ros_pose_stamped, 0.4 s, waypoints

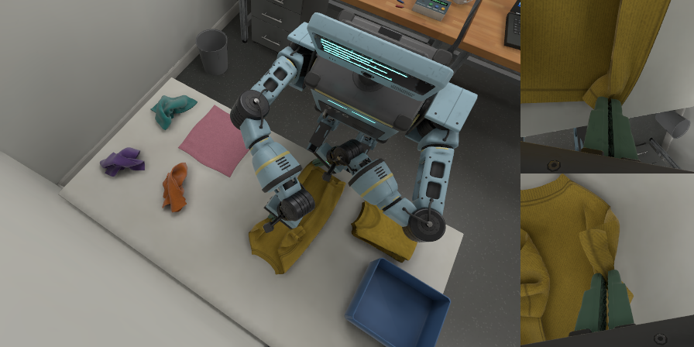R 563 -53 912, 6 -31 -95, -4 -95 30, 5. L 268 -28 853, -5 -42 -91, -9 -90 42, 2. Base. Camera 830 57 1898, -35 -22 -91, -53 84 1
right_pose: {position: {x: 0.5632, y: -0.0528, z: 0.9120}, orientation: {x: 0.987, y: -0.017, z: 0.035, w: 0.154}}
right_gripper: {position: 0.0047}
left_pose: {position: {x: 0.2678, y: -0.0284, z: 0.8534}, orientation: {x: 0.975, y: -0.050, z: -0.017, w: 0.215}}
left_gripper: {position: 0.0019}
base: {forward: 0.0000, left: 0.0000, turn_left: 0.000}

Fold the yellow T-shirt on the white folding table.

right_pose: {position: {x: 0.5668, y: -0.0110, z: 0.8962}, orientation: {x: 0.976, y: 0.076, z: 0.045, w: 0.198}}
right_gripper: {position: 0.0066}
left_pose: {position: {x: 0.2694, y: -0.0103, z: 0.8473}, orientation: {x: 0.959, y: -0.048, z: -0.020, w: 0.278}}
left_gripper: {position: 0.0000}
base: {forward: -0.0006, left: 0.0000, turn_left: 0.000}
